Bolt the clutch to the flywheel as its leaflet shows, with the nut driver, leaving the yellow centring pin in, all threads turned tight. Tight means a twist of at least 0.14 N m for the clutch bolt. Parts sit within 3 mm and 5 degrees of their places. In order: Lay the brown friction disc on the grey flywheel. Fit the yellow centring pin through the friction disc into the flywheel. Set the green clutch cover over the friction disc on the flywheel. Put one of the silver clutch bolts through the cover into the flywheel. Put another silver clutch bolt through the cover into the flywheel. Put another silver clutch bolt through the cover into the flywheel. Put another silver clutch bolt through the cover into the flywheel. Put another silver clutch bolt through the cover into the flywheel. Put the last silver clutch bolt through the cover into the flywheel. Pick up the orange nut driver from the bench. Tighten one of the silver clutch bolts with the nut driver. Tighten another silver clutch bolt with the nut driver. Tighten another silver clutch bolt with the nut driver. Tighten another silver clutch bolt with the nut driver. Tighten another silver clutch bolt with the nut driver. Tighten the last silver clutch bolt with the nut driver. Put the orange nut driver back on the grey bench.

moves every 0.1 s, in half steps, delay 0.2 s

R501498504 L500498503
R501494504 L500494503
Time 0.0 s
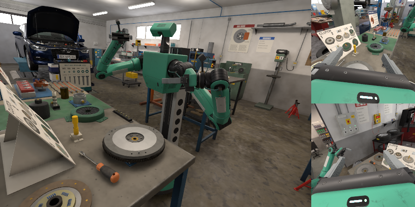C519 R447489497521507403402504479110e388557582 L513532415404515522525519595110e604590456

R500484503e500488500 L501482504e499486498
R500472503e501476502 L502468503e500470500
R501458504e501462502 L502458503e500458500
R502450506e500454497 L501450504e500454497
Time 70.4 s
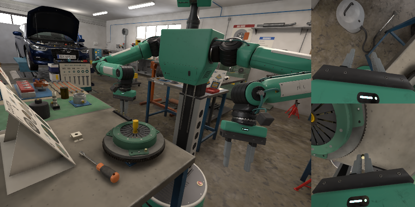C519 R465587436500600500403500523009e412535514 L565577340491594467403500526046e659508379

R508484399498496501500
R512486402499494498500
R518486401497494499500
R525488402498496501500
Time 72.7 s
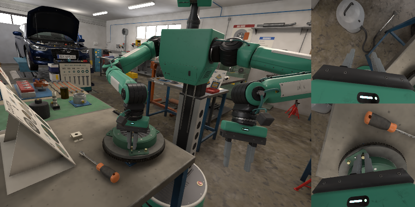C519 R485595378500600499401500512009e446534462 L565578340491594467403500526046e659508379

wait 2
R500504504
R500510504
R499510503
R501508502
R502506504
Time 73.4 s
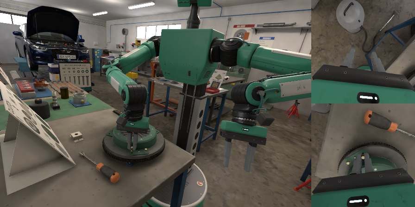C519 R485597378500600499401500512009e446535462 L565578340491594467403500526046e659508379

R501504506
R500504504
R499504503
R501504502
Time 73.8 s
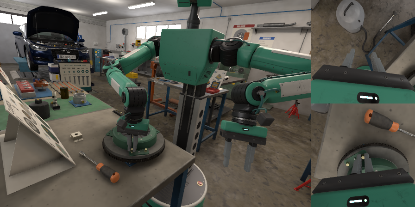C519 R485599378500600499401500512009e446535463 L565578340491594467403500526046e659508379

R501504502500504500500
R501502502500526500500
R499502503500550500500
R499502503500560500500
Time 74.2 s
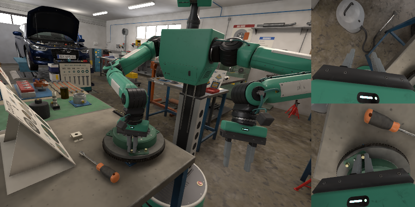C519 R485599378500600500402500519009e447536462 L565577340491594467403500526046e659508379

R499502503500562500500
R499502503498564501500
R499502503498560501500
R499502503500536500500
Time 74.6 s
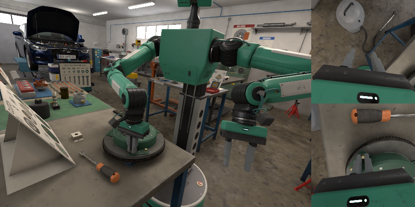C519 R485600378500600500417500556009e448538463 L565577340491594467403500526046e659508379

R499500503500514500500
R499494503
R499490503
R499488503500500500500
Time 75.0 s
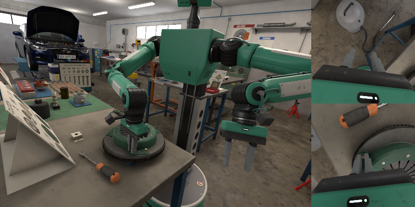C519 R485600378500600499432500573009e448539463 L565578340491594467403500526046e659508379

hold
hold
R499492503500500500510
R499498503500500500507
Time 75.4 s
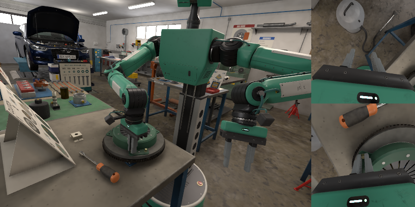C519 R485599378500600500432500573009e448539463 L565578339491594467403500526046e659508379

hold
R500500504
R500482504
R500464504500500500506e497492497
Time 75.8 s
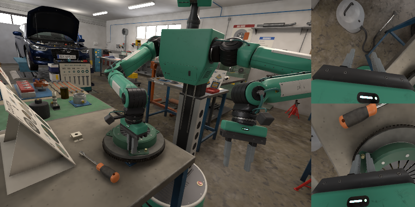C519 R485599378500600500432500573016e448539463 L565577340491594467403500526046e659508379

R497450508500496500500e492488497
R494448516500490500500
R479454536498482501500
R466466555500474500500
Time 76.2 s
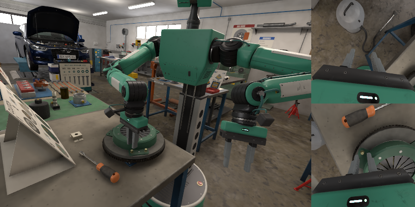C519 R484589380500600499428500569022e446536464 L565578340491594467403500526046e659508379

R454478572500468500500
R449490585500464500500
R448498592502462499500
R452502595502462499500
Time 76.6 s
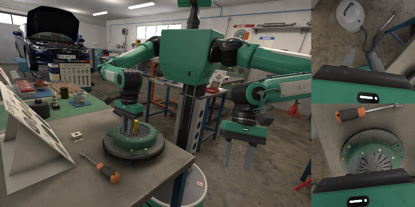C519 R475585394499600499415500553022e432535476 L565578340491594467403500526046e659508379

R456504595502462499500
R459508596502462499500
R464510598502462499500
R472512601500464500500
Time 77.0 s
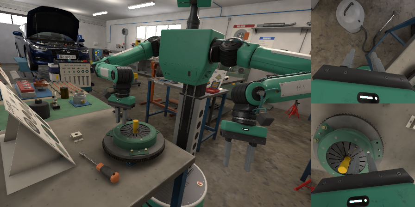C519 R466586414500600499404500526022e419534494 L565577340491594467403500526046e659508379

R479514602500464500500
R484516604502462499500
R491514604503462501500
R496516605503462501500
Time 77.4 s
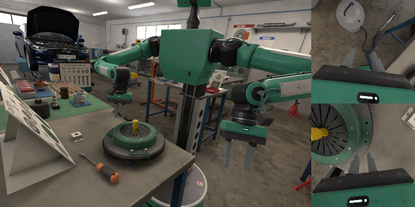C519 R461589438500600499400500495022e411533514 L565577340491594467403500526046e659508379

R499514602500464500500
R500512604500464500500
R498508605502464499500
R492506605502462499500
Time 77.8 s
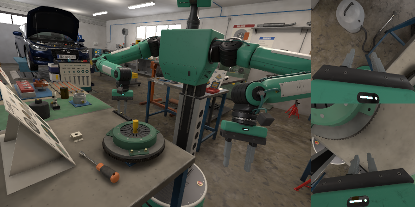C519 R461592461500600499406500467022e407531533 L565577340491594467403500526046e659508379

R485508602500462500500
R485516600502464499500
R485528582502468499500
R488536559500474500500
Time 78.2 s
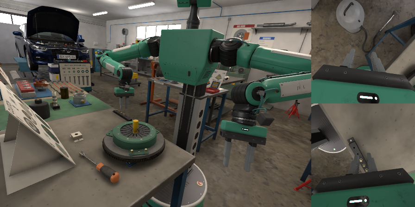C519 R458595482501600500418500443022e407525556 L565577340491594467403500526046e659508379

R493536532500482500500
R498530510500492500500
R501518502
R501504502500498500500
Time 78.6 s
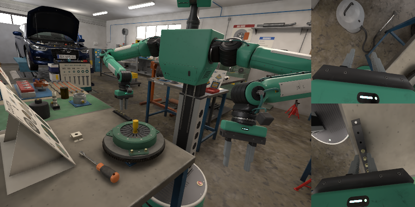C519 R456602488501600499425500434022e409524564 L565577340491594467403500526046e659508379

hold
hold
hold
hold
R500500500
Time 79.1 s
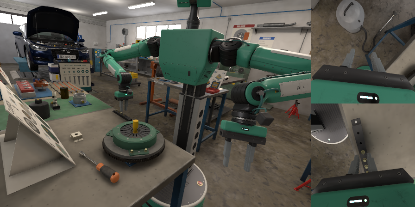C519 R456602488501600499426500433022e409524564 L565577340491594467403500526046e659508379

R502500499
hold
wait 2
R502516504
R502532504
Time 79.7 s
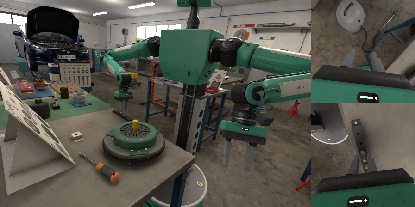C519 R456602487501600499426500433022e409524563 L565577340491594467403500526046e659508379

R502534504500498500500
R501522502
R501510502
hold
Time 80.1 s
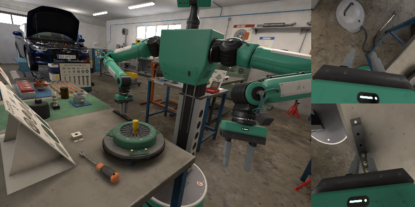C519 R457608488501600500426500432022e409527563 L565577340491594467403500526046e659508379

R501500502
R501500502500500500478
hold
hold
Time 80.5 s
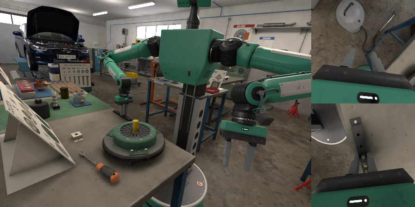C519 R457609488501600500426500432009e409527563 L565577340491594467403500526046e659508379

hold
R501496502
R501484502e496488495
R502470499500498500500
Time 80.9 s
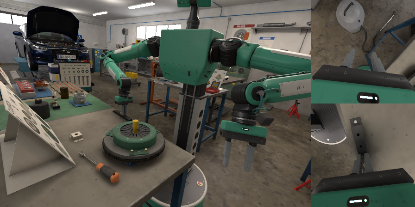C519 R457609488501600500426500432009e409527563 L565577340491594467403500526046e659508379

R509458491500488500500
R521454479500480500500
R535456462500472500500
R548462447500468500500
